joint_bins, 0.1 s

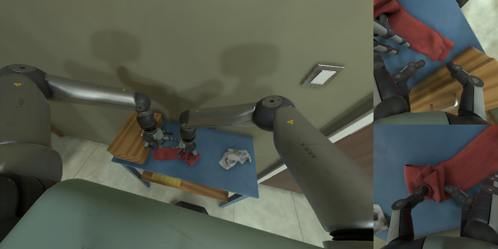R joints 85 -8 -119 78 -62 0 108, 452 88 31, 0 0 -100, 34 94 0, 29, tips 0 -24 145, 23 99 132, 0 23 146, -23 101 131. L joints 97 52 -121 119 -65 -9 107, 425 259 102, 1 -1 -100, -68 74 -2, 44, tips 0 32 145, 23 -102 129, 0 -30 147, -23 -103 129. Torso joints 787. Base. Camera 129 20 727, 60 14 -79, 23 -97 0

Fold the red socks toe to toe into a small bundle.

128 128 128 128 128 128 128 63 128 128 128 128 128 128 128 128 128 128 128 128 128 128 128 128 128 128 128 89 128 128 128 128 128 128 128 128 128 128 128 128 128 128 128 128
